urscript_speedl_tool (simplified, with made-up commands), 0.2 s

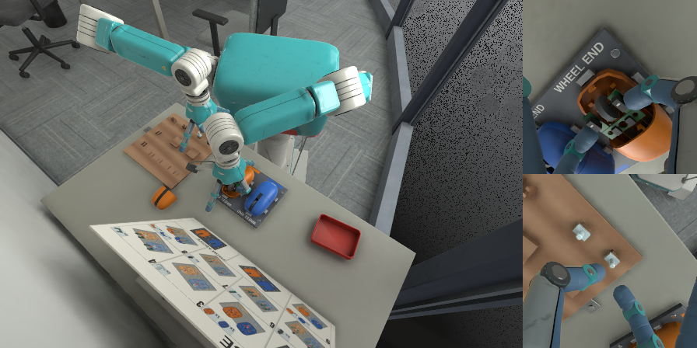R -153 582 515, -1 100 0, 80 1 -61, 15, tips 0 -15 122, 95 0 109, 0 14 122, -95 0 110. L -69 614 349, 0 100 1, -80 0 60, 34, tips 0 24 111, 92 0 112, 0 -23 111, -88 0 115. Base. Camera 644, 2 84 53, 100 -2 0

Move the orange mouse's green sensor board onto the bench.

right: speedl(in_tool([0.000, 0.000, 0.000, 0.00, 0.00, 0.00]), a=5)
right: rq_move(229)
right: set_thumb([0.000, 0.001, -0.002])
right: set_index([-0.001, 0.000, 0.002])
right: set_middle([0.000, -0.004, -0.001])
right: set_ring([-0.006, 0.000, -0.001])
left: speedl(in_tool([-0.001, -0.082, -0.115, 0.00, 0.00, 0.09]), a=5)
left: rq_move(216)
left: set_thumb([0.000, 0.000, 0.000])
left: set_index([0.000, 0.000, 0.000])
left: set_middle([0.000, 0.000, 0.000])
left: set_ring([0.000, 0.000, 0.000])
set_base([0.000, 0.000, 0.00])
